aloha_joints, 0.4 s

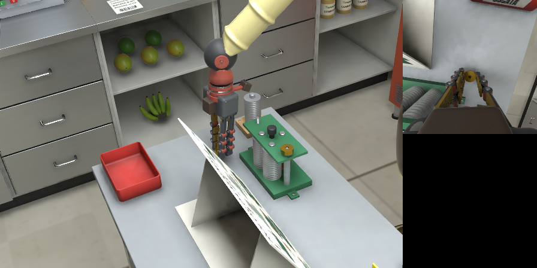R joints 22 36 27 71 4 42 -33, 683 -251 42, 8 1 -100, 14 -99 0, 29. Torso joints 260. Base. Camera 1193 795 968, -32 -73 -60, -88 46 -9
[0.385, 0.621, 0.473, 1.242, 0.064, 0.728, -0.571, 0.22, 0.260, 0.000, 0.000, 0.000]

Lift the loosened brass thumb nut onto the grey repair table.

[0.384, 0.632, 0.483, 1.242, 0.059, 0.702, -0.565, 0.33, 0.260, 0.000, 0.000, 0.000]
